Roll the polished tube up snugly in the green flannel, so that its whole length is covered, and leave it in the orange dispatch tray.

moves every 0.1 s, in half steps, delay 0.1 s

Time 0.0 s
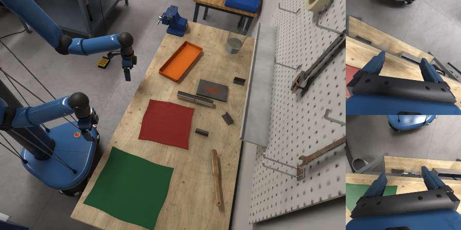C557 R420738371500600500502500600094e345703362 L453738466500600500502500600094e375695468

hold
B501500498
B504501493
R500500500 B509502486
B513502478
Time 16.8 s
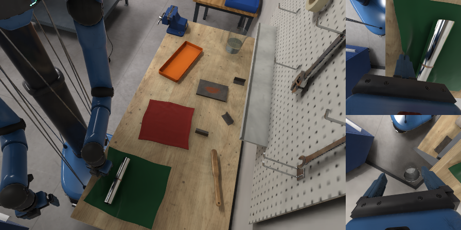C557 R389747284500600500588500548094e351704353 L445744322500600500595500469002e434701401

L568460476
L577474475
L579490473
L577504473
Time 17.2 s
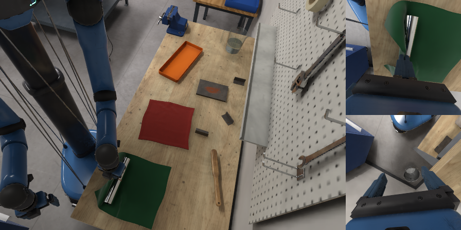C557 R389747284500600499588500548094e351704353 L462740317499600500595501469002e440698392

L573516474
L562528477
L548538484
L533542489
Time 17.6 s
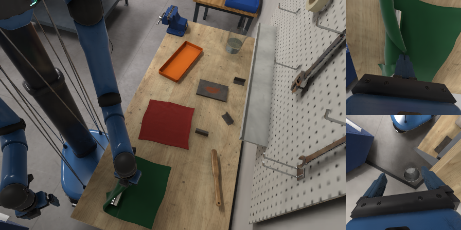C557 R389747284500600500588500548094e351704353 L475747312500600500595501469002e445695387

L517540493
L508534499498500500512
L502518500
L500504500500500500500
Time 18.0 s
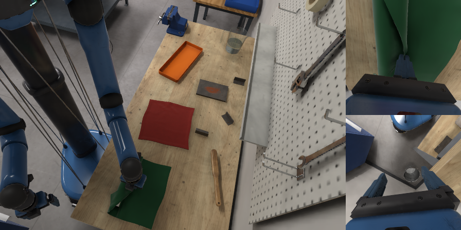C557 R389747284500600500588500548094e351704353 L476752312500600500595500469002e446695386

hold
hold
hold
hold
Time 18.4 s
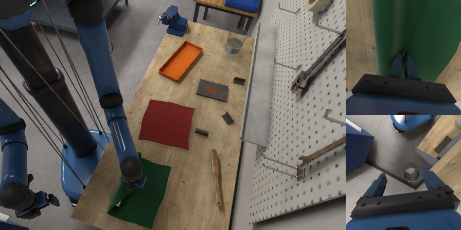C557 R389747284500600500588500548094e351704353 L476752312500600500595500469014e446695386

hold
hold
L502474498
L504448498500496500540
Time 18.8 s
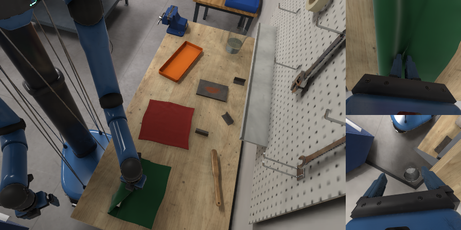C557 R389747284500600500588500548094e351704353 L476750312500600500595500469014e447695386

L492444503500480500540
L475454512500460500540
L458468518500452500540
L448480523502452500540
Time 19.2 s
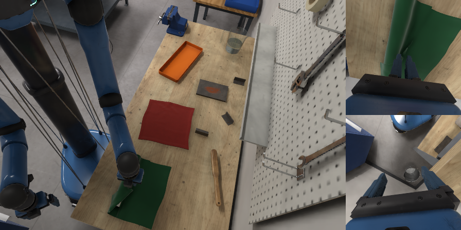C557 R389747284500600500588500548094e351704353 L472740314500600499600500494026e444696388

L444490525502452500540
L446498525500452500537
L452506522500452500500
L458512518500452502500
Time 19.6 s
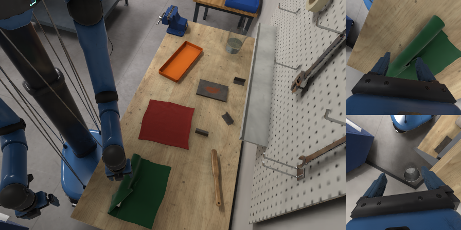C557 R389747284500600500588500548094e351704353 L458739319500600500594500535077e439699394

L469516513500452502500
L479518508500454500500
L490512505500472500500
hold
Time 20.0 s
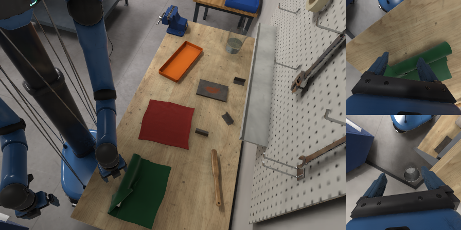C557 R389747284500600500588500548094e351704353 L454742321500600500581500558077e437700397

hold
L498512482
L497522464
L519516466
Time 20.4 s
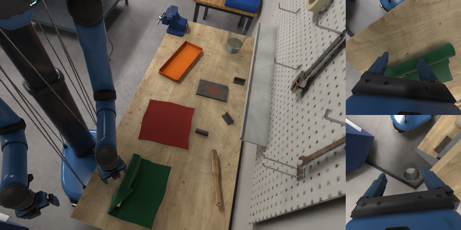C557 R389747284500600499588500548094e351704353 L454745317500600500581500558077e438699394

L542506476
L548502484
L539500487
L523490494
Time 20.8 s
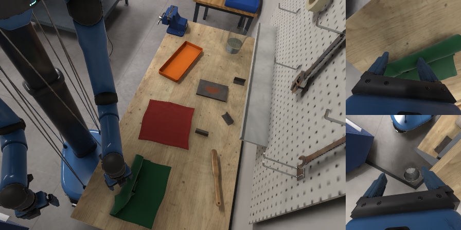C557 R389747284500600499588500548094e351704353 L463745313500600500581500558077e441697389

L504476496500496500461
L477474488500476500500
L456478478500456500500
L451490465500448500500
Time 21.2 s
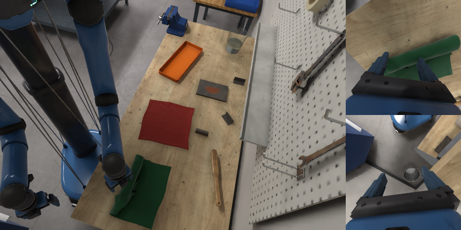C557 R389747284500600500588500548094e351704353 L459741310500600500570500572067e440696386

L456502458500446500500
L467512463500446500500
L478518474500450502500
L491512489498470502500
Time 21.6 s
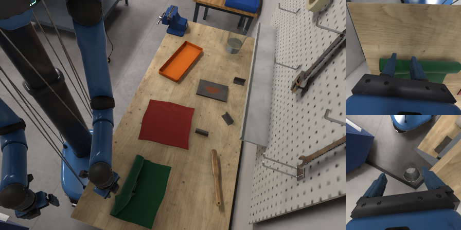C557 R389747284500600500588500548094e351704353 L452743302500600501535499593038e439693380

L498502498498490500500
hold
hold
L498514500495500488462
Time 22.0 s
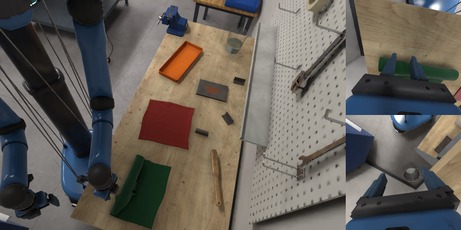C557 R389747284500600499588500548094e351704353 L452743302500600500531500595038e439693380

L496530500490500473500
L498534500489500467500
L502532498489500469500
L508528499489502469500
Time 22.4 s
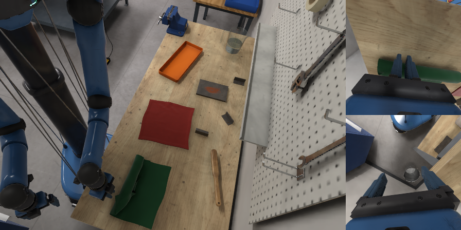C557 R389747284500600500588500548094e351704353 L452750301522597493531500595000e434696385

L512522497489502471500
L516512495493500483500
L519500494
L513486493
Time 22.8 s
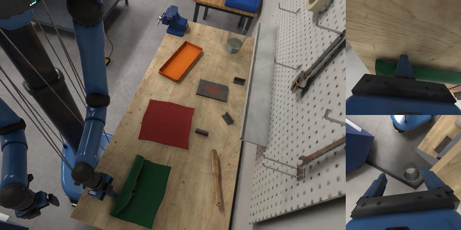C557 R389747284500600499588500548094e351704353 L455753300535593488532500595000e432697387

L506476497
L505472494500500498500
L507476491
L511480487
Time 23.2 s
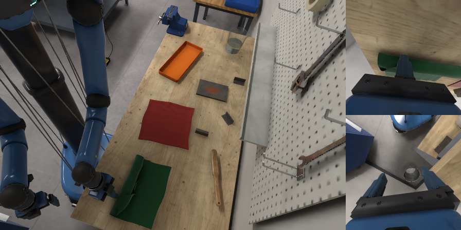C557 R389747284500600500588500548094e351704353 L457748299536593488532500595000e433696385

L518480482
L524482474
L529486470
L529486466
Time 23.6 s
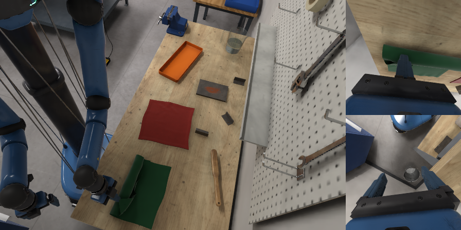C557 R389747284500600500588500548094e351704353 L463744293536593489531500595000e435693380

L527490464
L529500464
L529512464
L527522466
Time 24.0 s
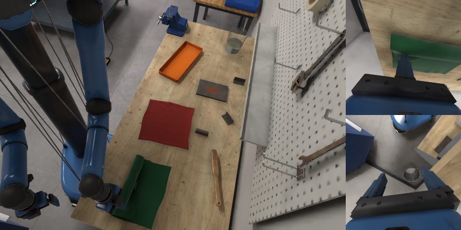C557 R389747284500600499588500548094e351704353 L468745286536593489531499595000e438688372

L527530468
L525532472
L525526472
L526512474
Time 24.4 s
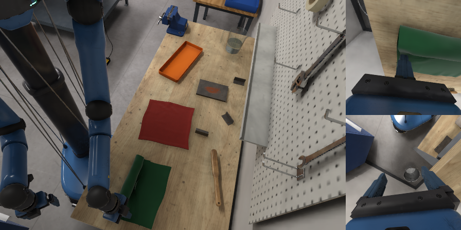C557 R389747284500600499588500548094e351704353 L474751279536593489531499595000e441680363

L526494478
L519470492
L512454505
L505468509
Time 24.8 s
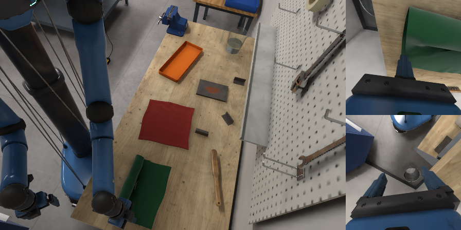C557 R389747284500600500588500548094e351704353 L479746277536593488532500595000e443679361

hold
hold
hold
hold
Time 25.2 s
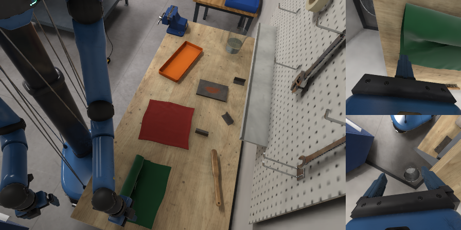C557 R389747284500600500588500548094e351704353 L479745277536593488532500595000e443679362

hold
L483480531505512507540
L464462561509526513540
L456466582511532517540
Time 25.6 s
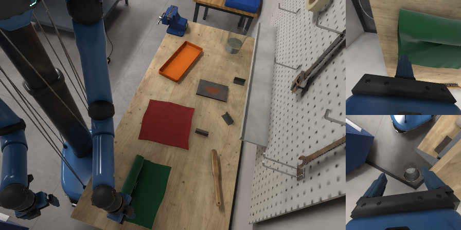C557 R389747283500600500588500548094e351704353 L475741283530595488541499591000e442685369

L455480596513532517540
L455492600515532515540
L457498599515532515540
L460506589515532517540
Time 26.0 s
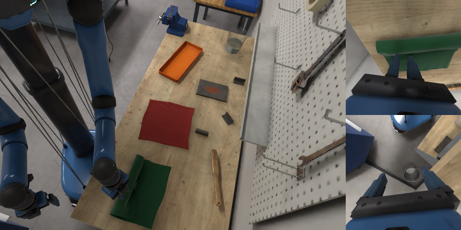C557 R389747284500600500588500548094e351704353 L465738304516598491562497578038e439696386

L465512581515532517539
L472520566513532515500
L480524546513532515500
L490516523509520511500
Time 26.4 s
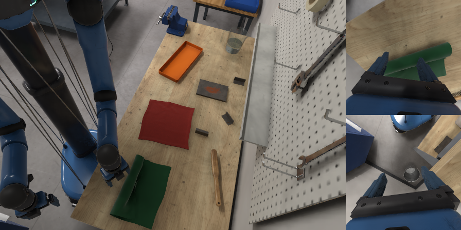C557 R389747284500600500588500548094e351704353 L458742319502600498580499561077e438699395

L497506508
hold
hold
L502512500
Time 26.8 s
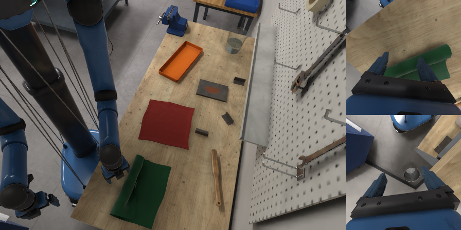C557 R389747284500600500588500548094e351704353 L458742319500600500581500559077e438699396

L508524499
L529518491
L550506480
L562502477
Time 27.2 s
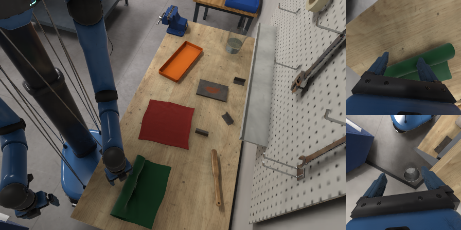C557 R388747284500600499588500548094e351704353 L464745318500600500581500559077e441698393

L566504478
L568506476
L568506476
L564506478
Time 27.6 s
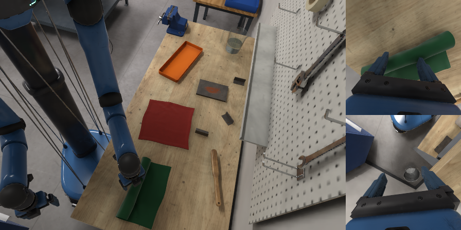C557 R389747284500600499588500548094e351704353 L479745313500600501581499559077e447694385

L560504479
L554500483
L550504484
L541506488
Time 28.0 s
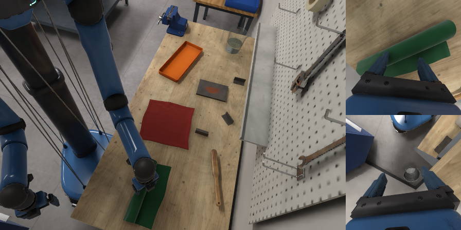C557 R388747284500600499588500548094e351704353 L491745309500600499581501559077e454689379

L531502491
L516494495
L500482500
L471472509
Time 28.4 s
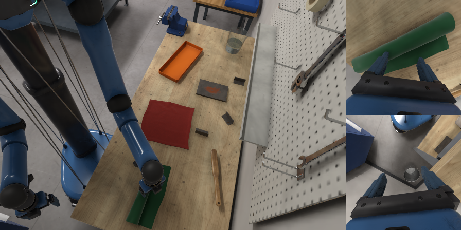C557 R389747284500600500588500548094e351704353 L495743307500600500581500559077e457688378

L444474519
L429486526
L427498526
L442510521
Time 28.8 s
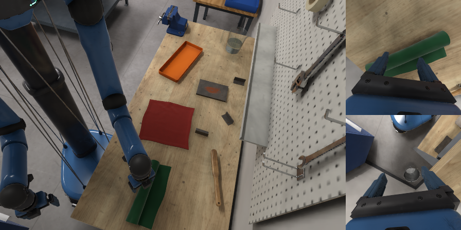C557 R388747284500600500588500548094e351704353 L479741312501600499581500559077e449693384

L459514514
L479510508
hold
hold
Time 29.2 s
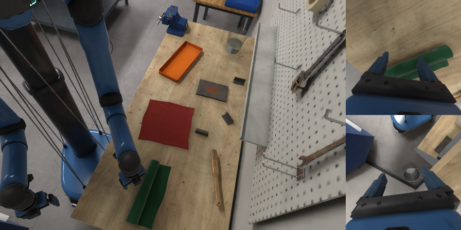C557 R389747284500600500588500548094e351704353 L476742314500600500581500559077e446695387

hold
L502512498
L510522495
L537516487
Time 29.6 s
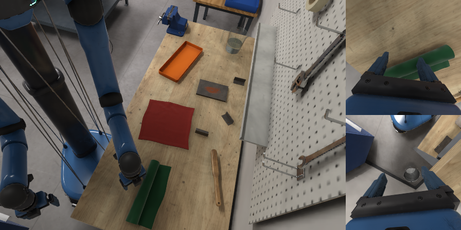C557 R389747284500600499588500548094e351704353 L477745313500600500581500559077e446695387

L560504479
L573502474
L577504473
L577506475
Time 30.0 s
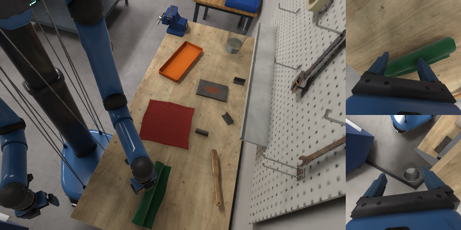C557 R389747284500600499588500548094e351704353 L494745308500600500581499559077e455689379

L575506475
L568502476
L560498479
L550502484
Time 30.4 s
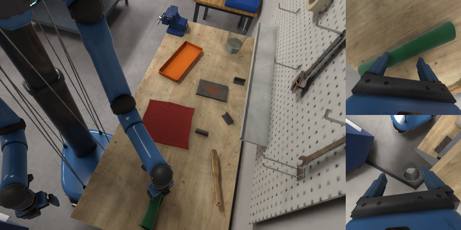C557 R389747284500600499588500548094e351704353 L507745303500600500581500559077e465679371

L537502487
L521492494
L506482499500504498482
L496476502501520492500
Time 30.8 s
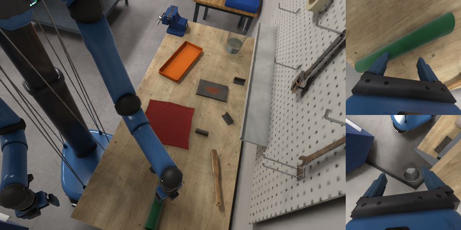C557 R389747284500600500588500548094e351704353 L512743302500600500582500558077e468676368

L490476503503538486500
L482482504504546482500
L478490504502548482500
L475498506504548482500
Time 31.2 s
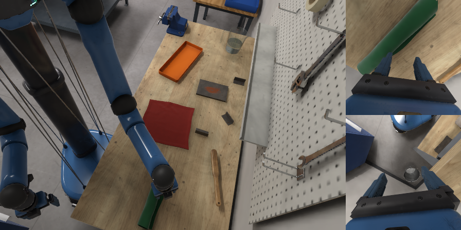C557 R389747284500600500588500548094e351704353 L508739303514599499596487523059e461682372

L476502504503548484500
L478504502501548484500
L480504504501548484500
L482504504504548482500
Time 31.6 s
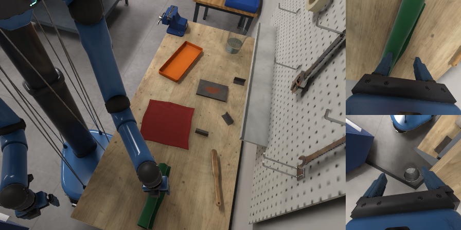C557 R389747284500600500588500548094e351704353 L504740303524597495597476491059e454688378

L486502501501544484500
L492502499501526490500
hold
hold
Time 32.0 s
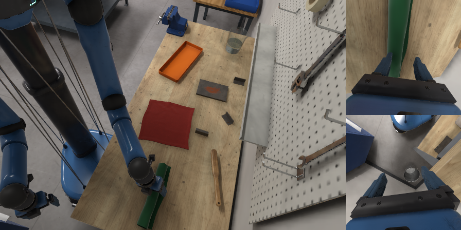C557 R389747284500600499588500548094e351704353 L502741303530595490590469471059e451691381

hold
L481502506
L465508513500498500500
L473522510500496500500
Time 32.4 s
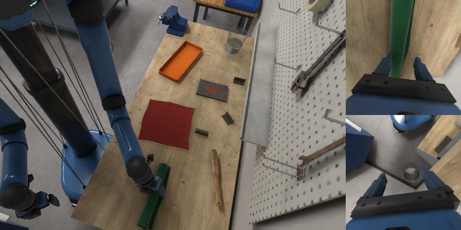C557 R389747284500600500588500548094e351704353 L498742304530595491591469471059e449693383

L492534503500496500500
L504538498
L510536497
L510528497
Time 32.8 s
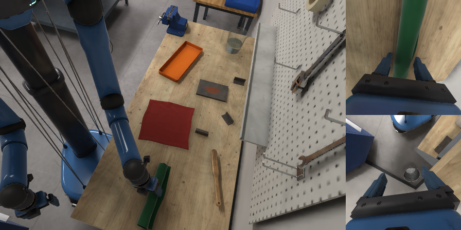C557 R389747284500600500588500548094e351704353 L498749305530595491591469473059e449693383

L506518499
L500508500
hold
hold
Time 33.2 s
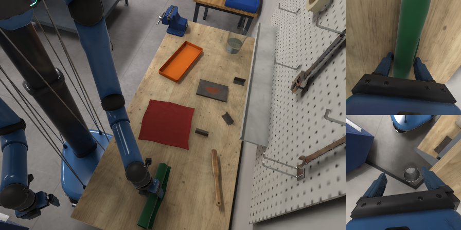C557 R389747284500600500588500548094e351704353 L499752304530595491591469473059e449693383

L500500500500500500465
hold
hold
hold
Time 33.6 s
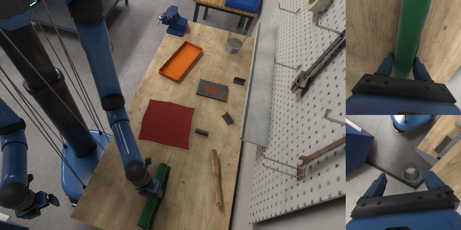C557 R389747284500600500588500548094e351704353 L499752304530595491591469473042e449693383

L500498502
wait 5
L500496500
hold
hold
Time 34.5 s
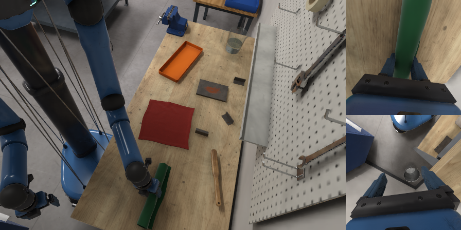C557 R389747284500600500588500548094e351704353 L499752304530595491591469473042e449693383

hold
L500484502
L501468506
L504452518
L509436535
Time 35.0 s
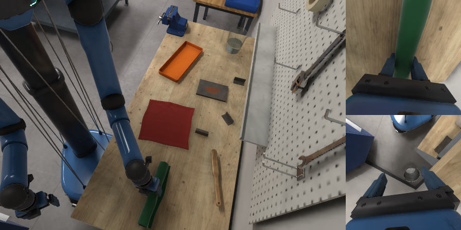C557 R389747284500600500588500548094e351704353 L499746306530595491591469473042e449693384

L516436564
L524446591
L529462607
L532472613502500500500
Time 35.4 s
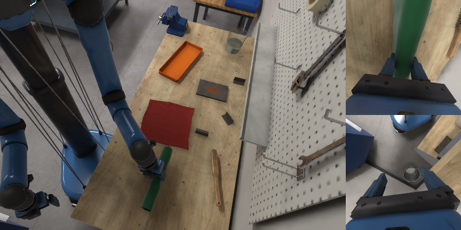C557 R389747284500600500588500548094e351704353 L504734324530595491591469473042e447699397

L532480615502502502500
L532484615502504502500
L532488617502504502500
L531492619502504502500
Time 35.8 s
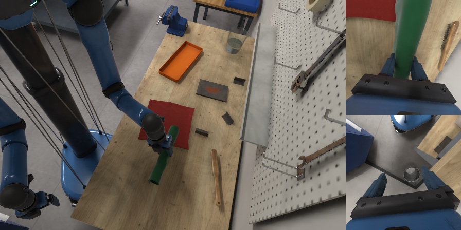C557 R389747284500600500588500548094e351704353 L511731354527596490591471470042e443702411

L531494619
L533494619502502500500
L533494621504504502500
L533496621504504502500
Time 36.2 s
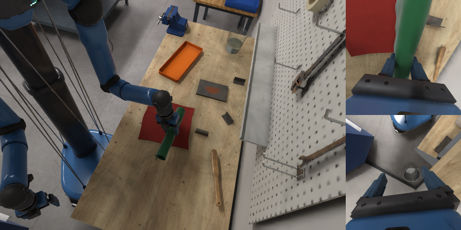C557 R389747284500600500588500548094e351704353 L517730377525596491591473467042e438704419

L533498619502504502500
L531498619502504502500
L532498617504504502500
L534498617
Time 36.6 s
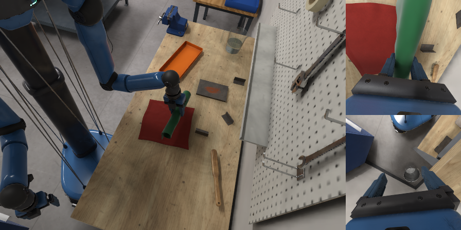C557 R389747284500600500588500548094e351704353 L525730407522597491590476464042e438704422

L534498617502502502500
L532498615502504502500
L532500613504504502500
L532500611504504502500
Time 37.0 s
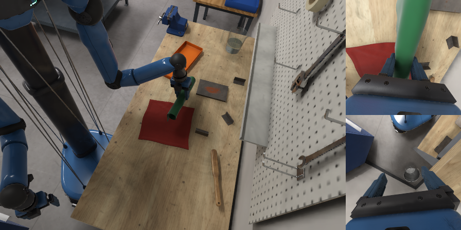C557 R389747284500600500588500548094e351704353 L531730433520598491589478461042e445703425

L530500609502504502500
L529500607502504502500
L529500605
L527500601502504500500
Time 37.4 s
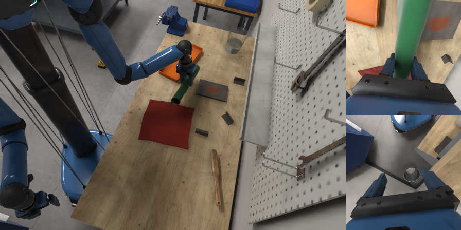C557 R389747284500600500588500548094e351704353 L536731454518598491589480458042e455700433

L525500597502504502500
L526500593504504502500
L526498591504504502500
L522500586502504502500
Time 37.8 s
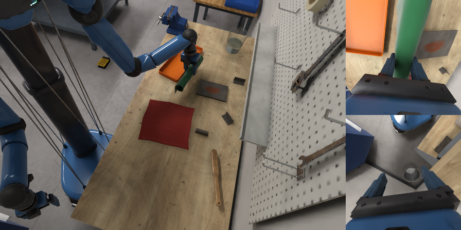C557 R389747284500600500588500548094e351704353 L542731475516598492587482455042e465695442

L521500582502504502500
L519500578
L518498572502504502500
L518500568502504502500
